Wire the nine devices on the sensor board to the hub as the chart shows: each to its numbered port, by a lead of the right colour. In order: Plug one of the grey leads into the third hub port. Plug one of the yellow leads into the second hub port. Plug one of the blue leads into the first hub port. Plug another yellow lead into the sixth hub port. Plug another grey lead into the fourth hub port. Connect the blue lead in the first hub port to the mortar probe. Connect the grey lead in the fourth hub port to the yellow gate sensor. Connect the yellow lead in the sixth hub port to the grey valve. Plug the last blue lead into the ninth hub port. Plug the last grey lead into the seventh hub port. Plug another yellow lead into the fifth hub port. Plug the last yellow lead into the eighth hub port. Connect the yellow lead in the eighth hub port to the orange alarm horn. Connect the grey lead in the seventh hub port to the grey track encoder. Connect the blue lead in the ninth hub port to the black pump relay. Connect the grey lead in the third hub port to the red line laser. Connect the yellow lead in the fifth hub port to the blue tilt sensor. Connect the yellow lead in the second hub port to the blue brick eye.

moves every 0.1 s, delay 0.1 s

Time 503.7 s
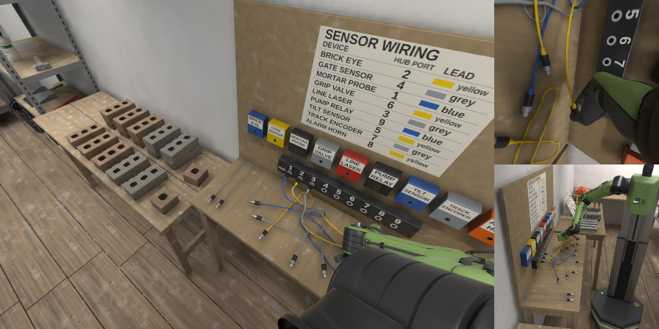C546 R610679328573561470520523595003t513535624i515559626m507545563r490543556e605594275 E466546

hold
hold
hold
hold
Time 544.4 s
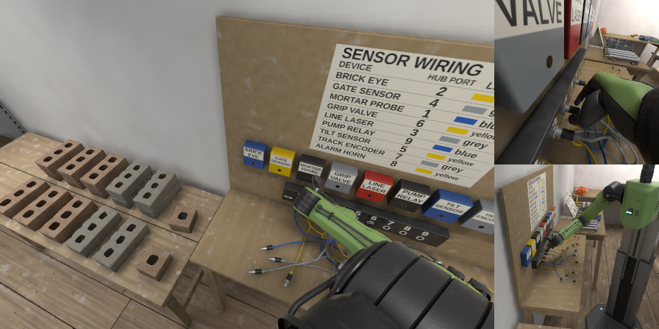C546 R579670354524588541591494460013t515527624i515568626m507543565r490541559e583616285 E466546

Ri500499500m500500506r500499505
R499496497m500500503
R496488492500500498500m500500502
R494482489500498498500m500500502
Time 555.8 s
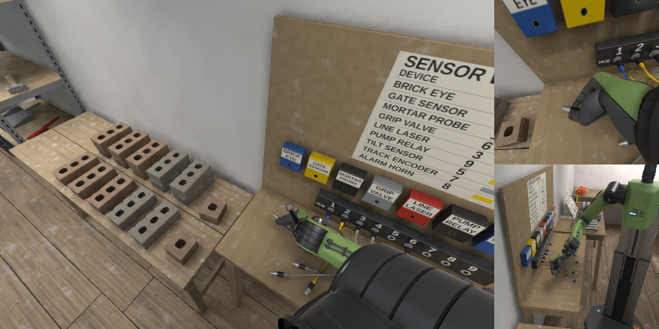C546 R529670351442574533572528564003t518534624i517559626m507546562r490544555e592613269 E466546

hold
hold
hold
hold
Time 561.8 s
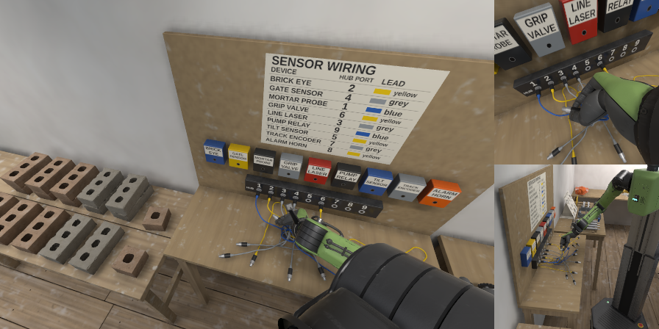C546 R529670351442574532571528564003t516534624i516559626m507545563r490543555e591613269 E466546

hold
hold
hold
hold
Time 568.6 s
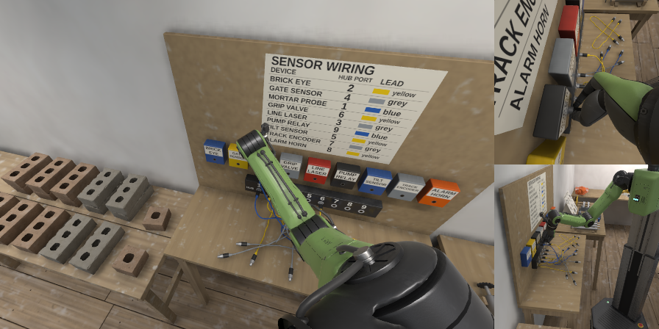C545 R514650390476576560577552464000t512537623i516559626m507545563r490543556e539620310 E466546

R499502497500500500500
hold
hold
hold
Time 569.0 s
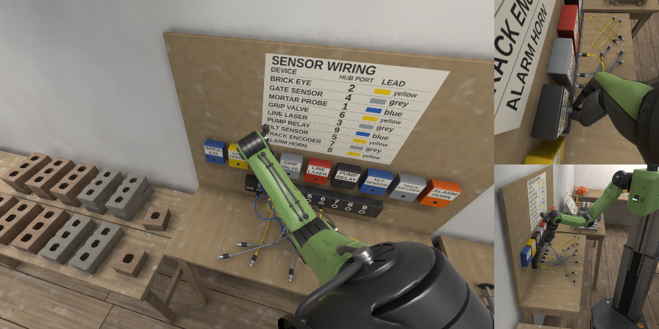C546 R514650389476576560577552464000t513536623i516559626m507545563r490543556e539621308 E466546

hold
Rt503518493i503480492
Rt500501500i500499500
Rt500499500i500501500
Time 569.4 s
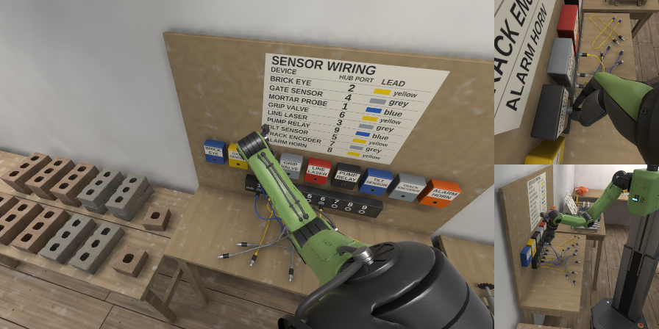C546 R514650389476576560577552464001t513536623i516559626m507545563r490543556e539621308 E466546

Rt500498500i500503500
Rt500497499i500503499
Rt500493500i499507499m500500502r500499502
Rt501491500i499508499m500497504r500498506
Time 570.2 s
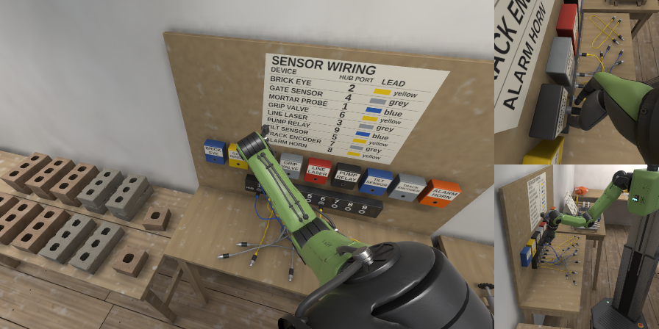C546 R514651388476576560577552464016t515525624i515569625m506543570r490540564e539621308 E466546

R503490489500500499500m500500502
R504485485501498498500m500501502
R504484483503493498500
R504488483503489497500
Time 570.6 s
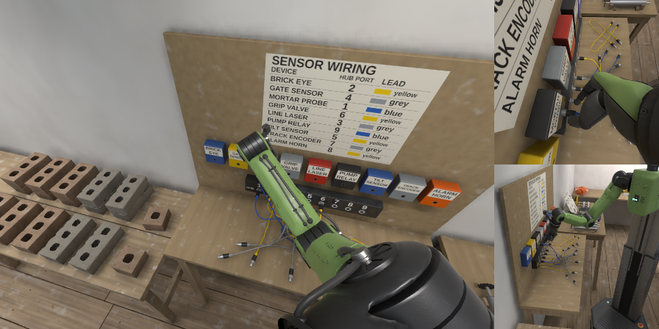C546 R515646384476576560579551467015t515526624i515568625m506543573r490540566e542622306 E466546

R505495482502486495500
R505501482502484495500
R504505482502484495500
R504509482502484495500
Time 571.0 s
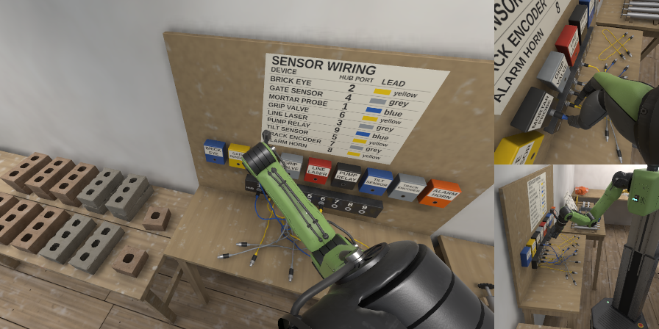C546 R517645375467576557588546490015t515526624i515568625m507544574r490540566e552625297 E466546

R504512482502483495500
R504515481502483495500
R505516481502484496500
R505516483502485496500
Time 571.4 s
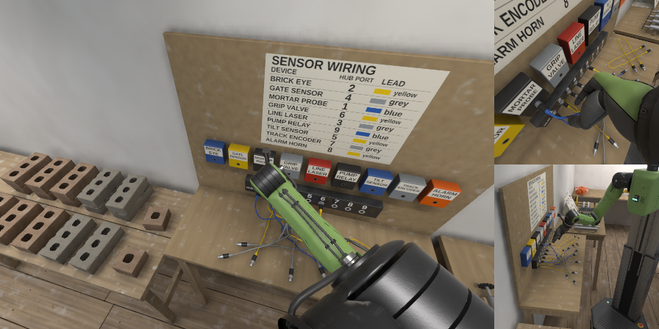C546 R519650367461577551591540511015t515526624i515568625m507544574r490540566e560627290 E466546

R504515485501486496500
R503514486501488497500
R502511489501490498500
R501507492500494498500
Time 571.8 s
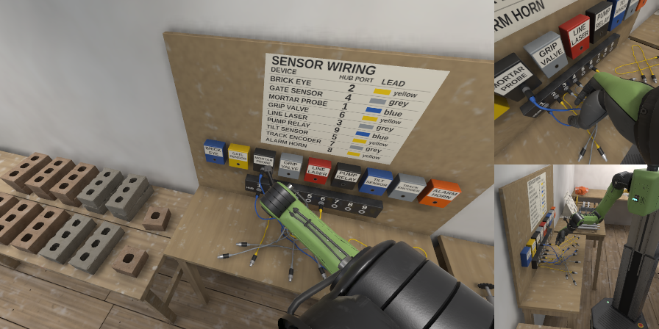C546 R521656361455578544589534530015t515526624i515568625m507544574r490540566e569626281 E466546

R500503496500497499500
hold
hold
hold
B500500504
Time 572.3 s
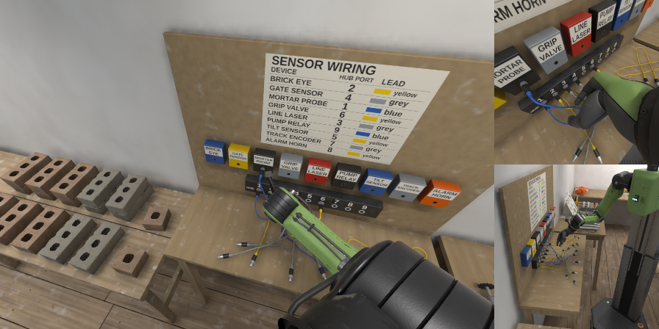C546 R521658359454578542588533534015t515526624i515568625m507544574r490540566e571626278 E466546

B500500515
B500500532
B500500547
R498500501 B500500558
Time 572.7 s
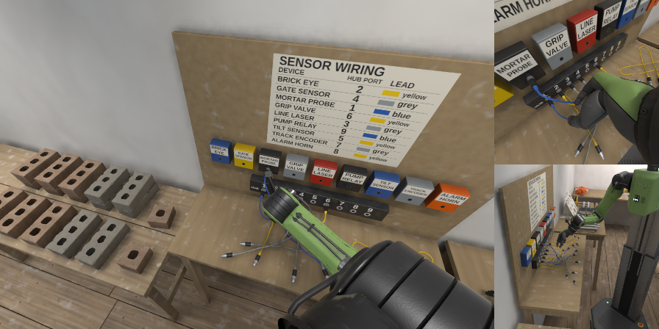C546 R520658359454578542588533534015t515526624i515568625m507544574r490540566e571626279 E466546

B500500566
R499500500 B500500570
B500500568
R499500499500500500500 B500500562
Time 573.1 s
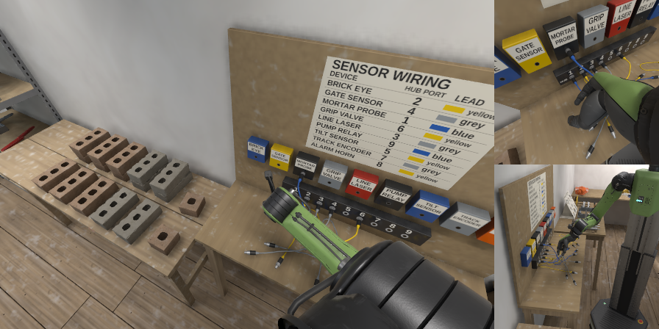C546 R520658359454578542588534534015t515526624i515568625m507544574r490540566e569626280 E466546

B500500552
B500500539
R501500500 B500500524
hold
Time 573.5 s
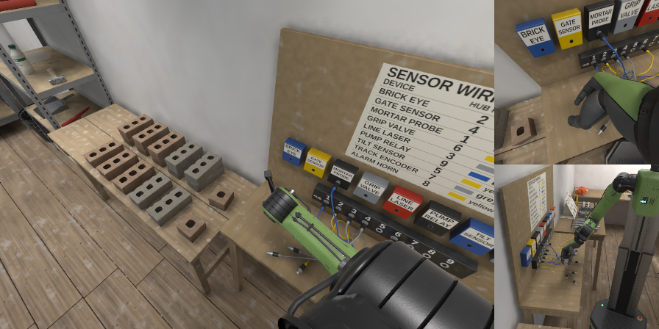C546 R520658359454578542588534534015t515526624i515568625m507544574r490540566e571626278 E466546

R502500499
hold
hold
hold
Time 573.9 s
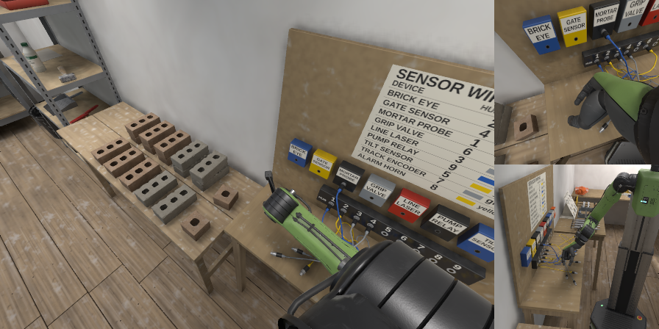C546 R521658359454578542588533534015t515526624i515568625m507544574r490540566e571626279 E466546

R501506497500496499500
R503513494501491498500
R506520491501487497500
R508524488501484496500
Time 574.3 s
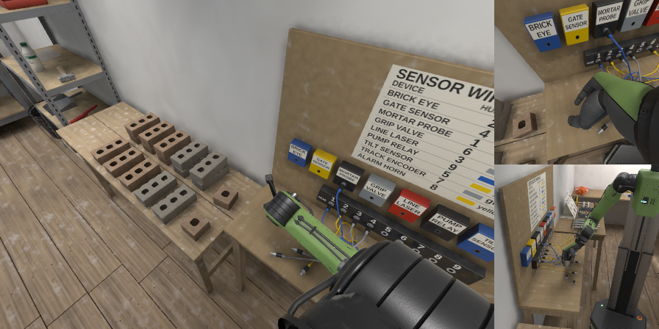C546 R521660358453579540586532539015t515526624i515568625m507544574r490540566e574625276 E466546

R508526487502482496500
R508526487502482496500
R508526486502482496500
R508526485502482497500
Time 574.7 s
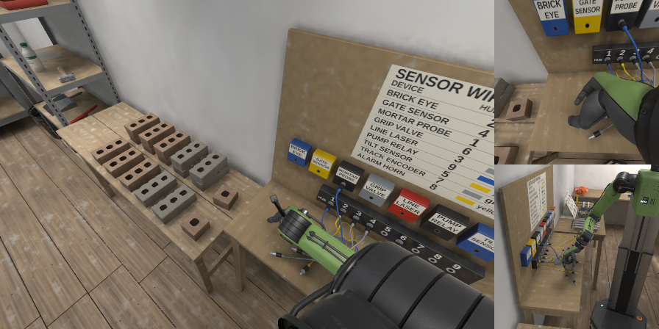C546 R525672353449581529575526561015t515526624i515568625m507544574r490540566e581622269 E466546

R509526485503482497500
R510526485503482496500
R510526484503481496500
R509525483504482497500
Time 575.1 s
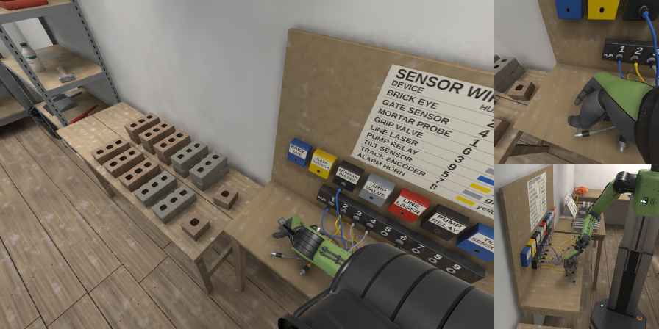C546 R529685345447583516554518582015t515526624i515568625m507544574r490540566e588617262 E466546

R510524483504483497500
R510523483505484497500
R509520485505485497500
R507517487504488497500
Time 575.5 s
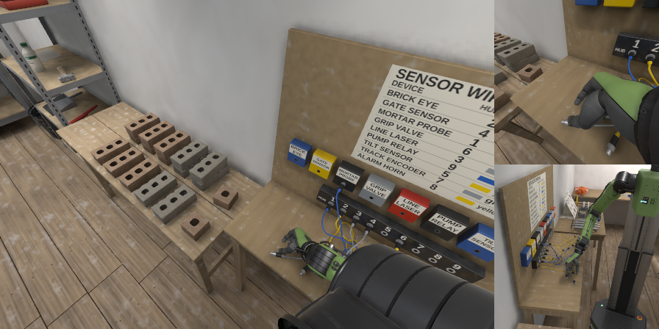C546 R533694338448585509534511593015t515526624i515568625m507544574r490540566e589616258 E466546

R505513489503491498500
R504509492503494499500
R503505496502496499500
hold
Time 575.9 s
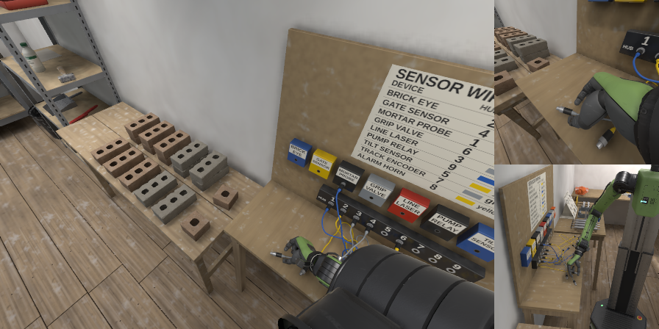C546 R536700333449586506520505598015t515526624i515568625m507544574r490540566e589617256 E466546

hold
hold
R492503506500502500500
R486508511501503501500
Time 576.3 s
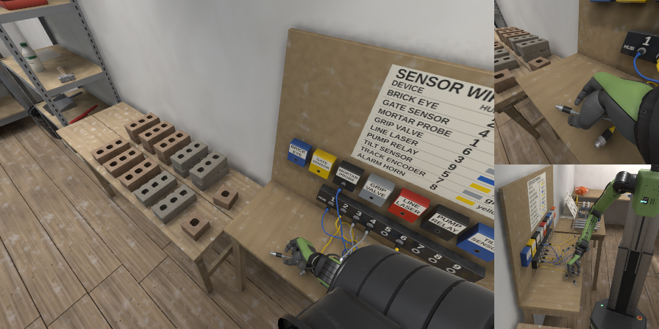C546 R536701333450586506519504598015t515526624i515568625m507544574r490540566e589617256 E466546

R487513511
R492517507500501499500
R495516503500501499500
R497512501
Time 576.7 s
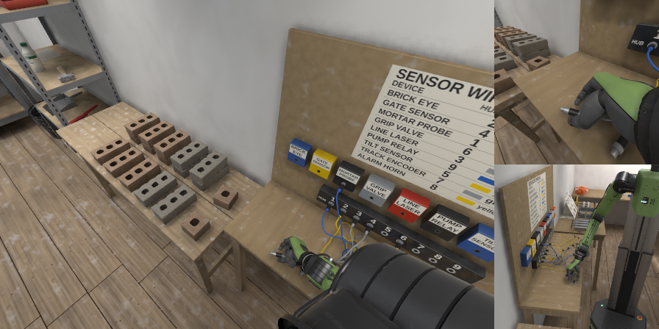C546 R531707337450586509523503597015t515526624i515568625m507544574r490540566e580624256 E466546

R498506500
hold
hold
Rt500505500i500496500
hold
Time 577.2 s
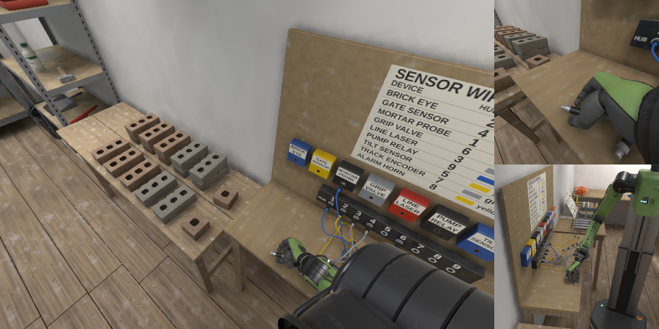C546 R530709338450586509522503597015t515526624i515567625m507544574r490540566e578625257 E466546

Rt500505500
Rt500505500i500496500
Rt500505500i500496500
Rt500505500i500496500
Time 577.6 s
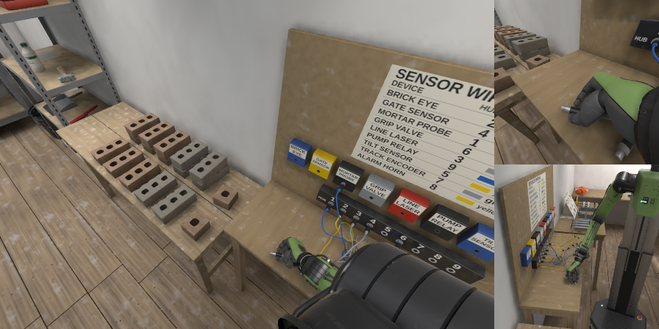C546 R530709338450586509522503597008t515531625i516565625m507544574r490540566e578625257 E466546

Rt500505500i500495500
Rt500501500i500498500
R500502498t501511496i502489496m500500499r500500499
Rt502521491i504479491m500500497r500500497
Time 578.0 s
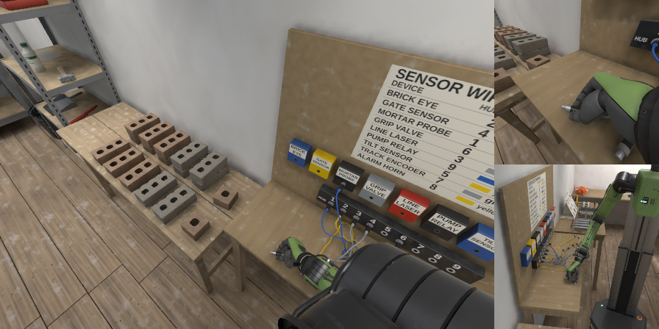C546 R530709338450586509522503597004t515535625i516563626m507544574r490540566e578625257 E466546

Rt503528487i505473487
Ri503474489m500500497r500500497
R500498499m500500497r500500497
R500494499m500500497
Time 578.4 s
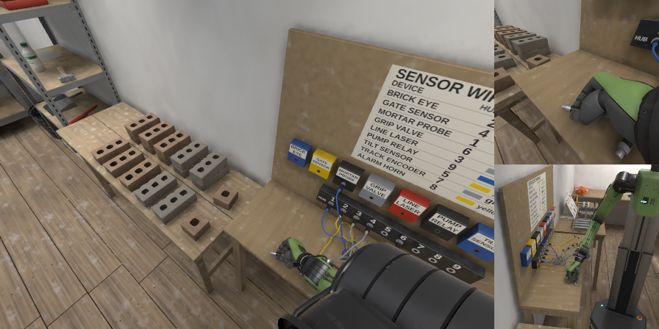C546 R530709338450586509522503597001t516536624i516561625m507544571r490540563e578625257 E466546

R500490500t503522491i501477490m500500497r500500497
R501487500t505513495i499484494m500500497r500501497
R500487500t506510497i499488496m500500497
R499488499i502489496m500500497r500501498
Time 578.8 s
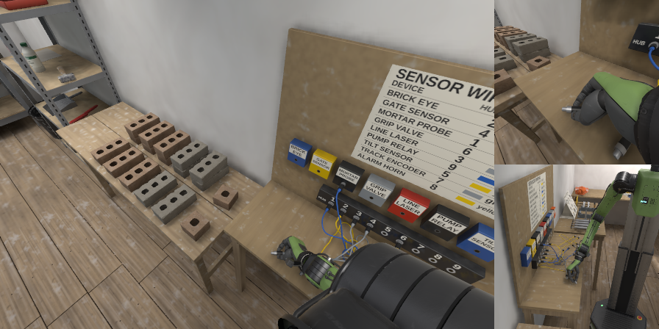C546 R530704337450586509522503597001t514536624i516561625m507544567r490541559e582622257 E466546

R499491499500500501500m500500497r500501498
Rt502513496
R500499500500500500500
Rt501513496m500501499r500501499
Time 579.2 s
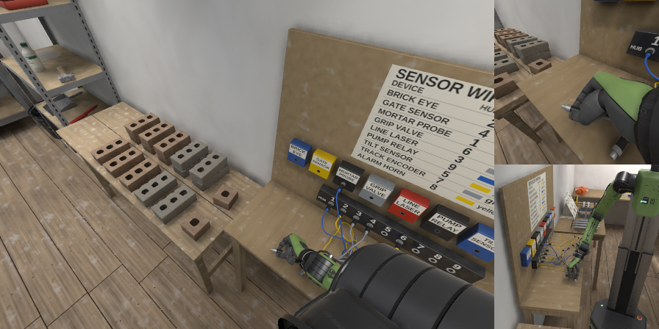C546 R530701337449586508522504597002t516535624i516561625m507544564r490542557e583621256 E466546

hold
R500497502499502500500t501515494i502486495
R499492505498505501500t501516494i502485495
R498487507496508502500
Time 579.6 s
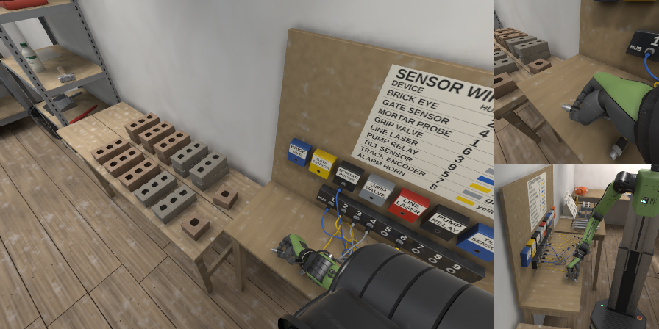C546 R530701338450586508524504597002t516536624i516561625m507545563r490543556e583621257 E466546

R498482509495512503500
R498479510494514503500
R498477510495515503500t502518494i503483494
R498476510495516504500t503521492i504479492
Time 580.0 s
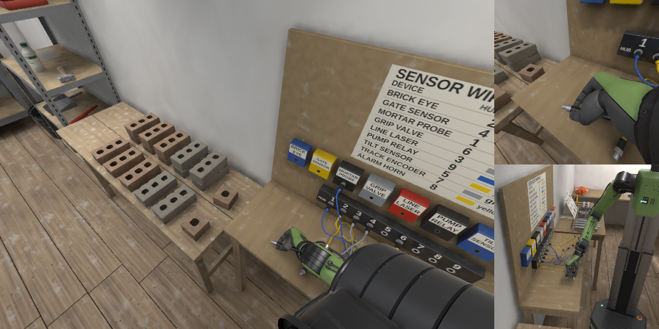C546 R529692342448584511541513590002t516536624i515561625m507545563r490543556e586619260 E466546

R498476510496517503500t503524490i504476490
R497476509496517503500t504527488i505473488
R497476509497517503500t504526488
R498478508498516503500t508526488i497474487
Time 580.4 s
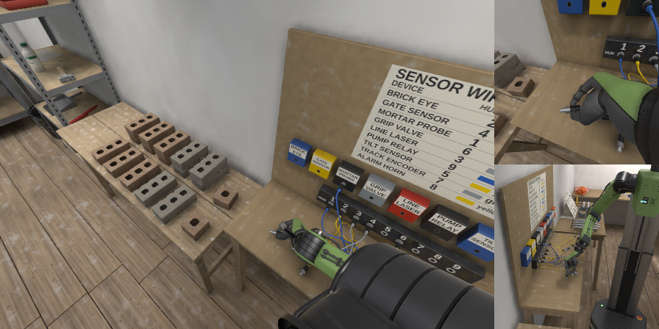C546 R528682346447583519562521576000t511538623i520560625m507545563r490543556e586619265 E466546

R498481507498514502500t511530486i504471486
R498483506499512502500t510530486i505473487
R498486504499510502500t508523491i503480492m500500499r500501499
R499490503499507501500t506516494i501486495
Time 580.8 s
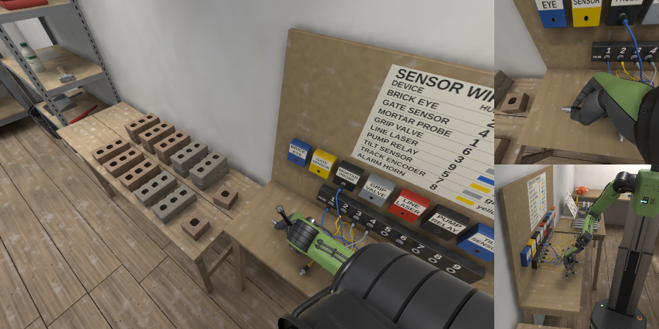C546 R528674349449581528575526561001t514536624i517560625m507545563r490543556e585619268 E466546

hold
R500499500
hold
hold
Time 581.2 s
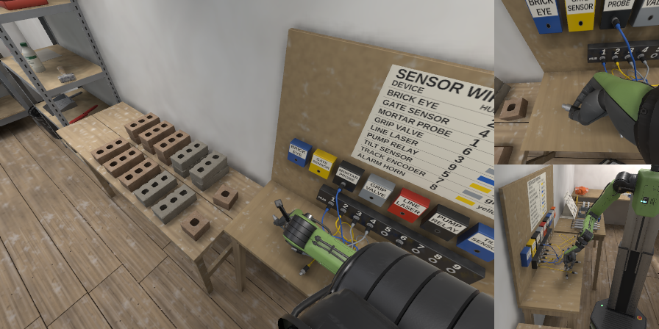C546 R528672350450581530577526558002t517536624i515561625m507545562r490544555e584620268 E466546

hold
Rt501515495m500500501r500500501
B500500497
B500500485
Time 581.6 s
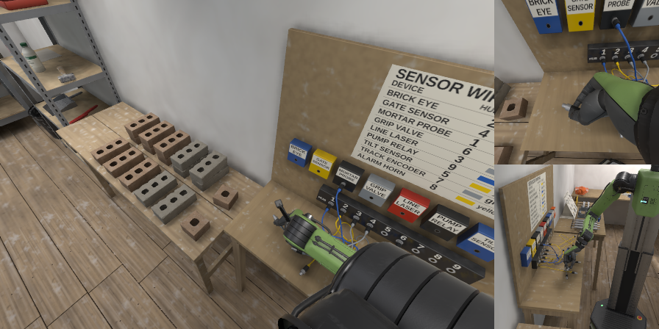C546 R528672350450581530577526558002t518536624i515561625m507545562r490544555e584620268 E466546

B500500466
R501500499 B500500450
R502500499 B500500443
B500500445
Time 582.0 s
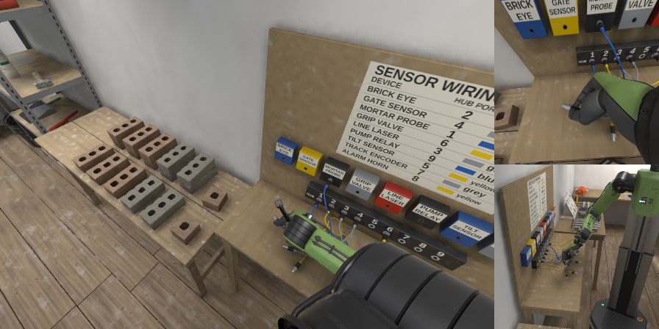C546 R528672350450581530577526558002t517536624i515561625m507545563r490544556e585620268 E466546

B500500455
R499499500500500500500t500516494 B500500472
hold
R498500501
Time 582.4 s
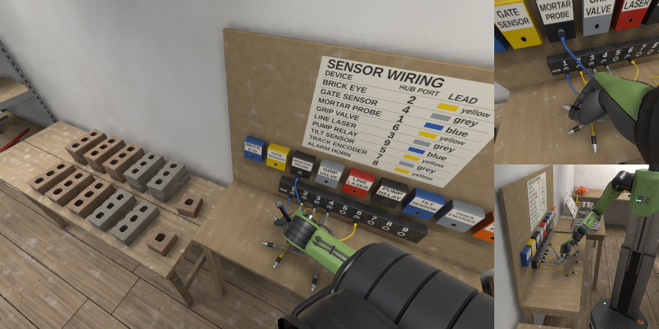C546 R528672350450581530577526558002t517536624i515561625m507545563r490544556e584619268 E466546

hold
hold
hold
hold
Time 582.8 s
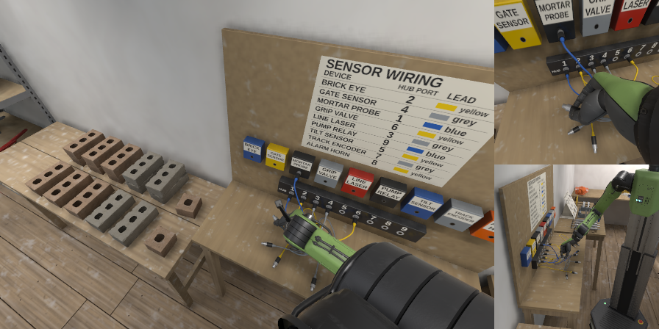C546 R528672350450581530577526558002t517536624i515561625m507545563r490544556e584620268 E466546

hold
hold
hold
Rt500515495i503484494
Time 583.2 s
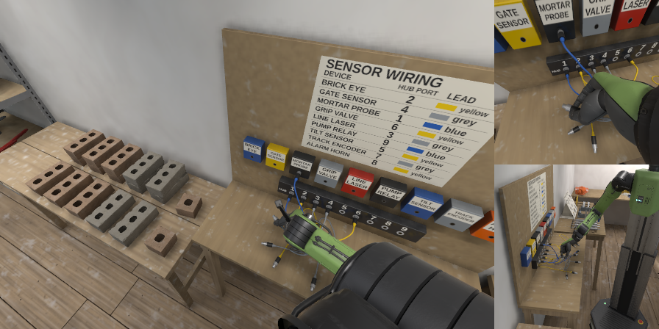C546 R528672350450581530577526558002t517536624i515561625m507545563r490544556e584620268 E466546

hold
hold
hold
hold
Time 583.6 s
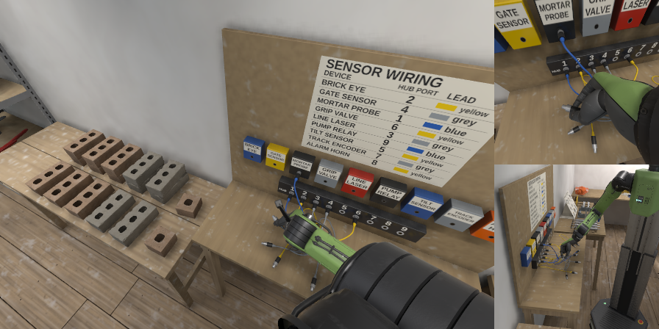C546 R528672350450581530577526558002t515536624i516561625m507545563r490544556e584620268 E466546

hold
hold
hold
hold
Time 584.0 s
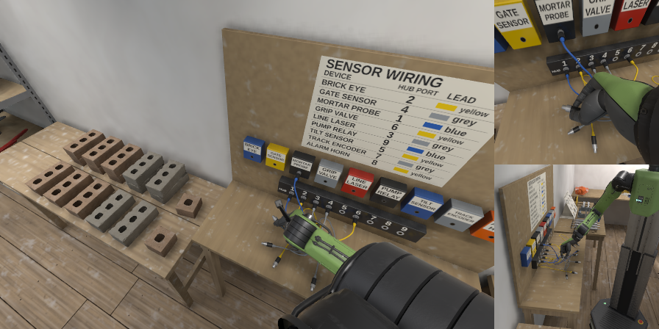C546 R528672350450581530577526558002t515536624i516560625m507545563r490544556e584620268 E466546

hold
hold
hold
hold
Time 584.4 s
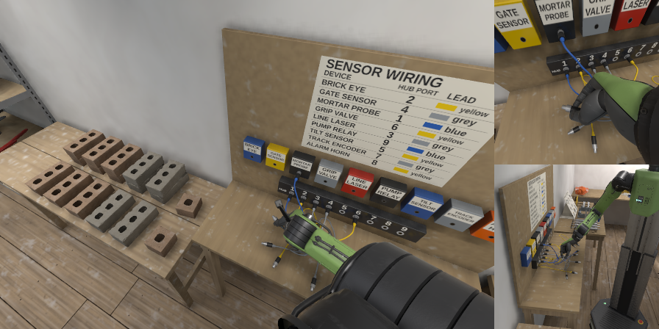C546 R528672350450581530577526558002t515536624i516560625m507545563r490544556e584620268 E466546

hold
hold
hold
hold
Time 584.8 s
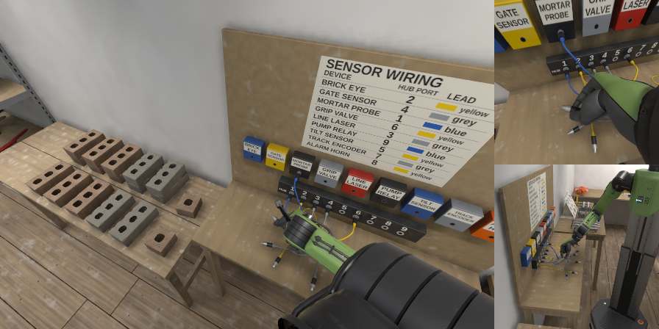C546 R528672350450581530577526558002t515536624i516560625m507545563r490544556e584620268 E466546

hold
hold
R498497504500504501500
R497493509500508502500t502516494i502485495
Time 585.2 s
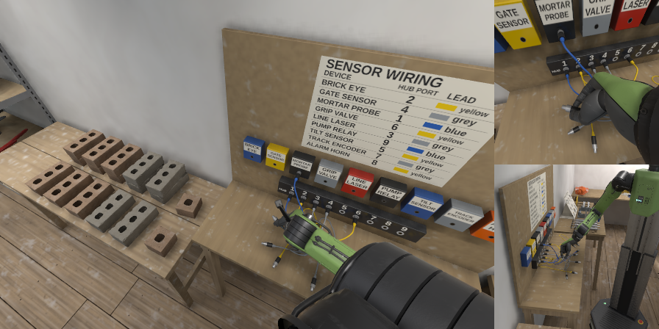C546 R528672350450581530577526558002t515536624i516560625m507545563r490544556e584620268 E466546

R495488513500512503500
R493485516500514504500
R492484519500516505500
R493485520499517505500
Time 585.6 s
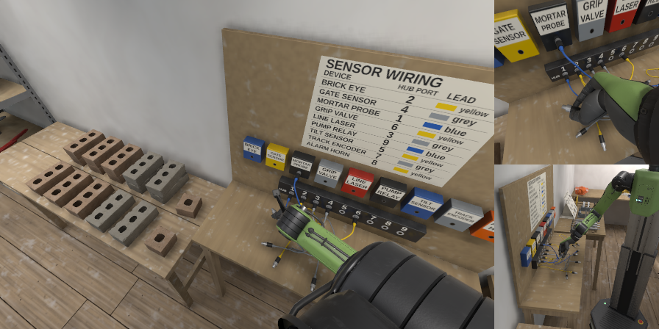C546 R526667355452579538584530544002t515536624i516561625m507545563r490544556e579623273 E466546

R494485521499517504500
R495484521500517504500
R495485521500517505500
R495485521499517505500
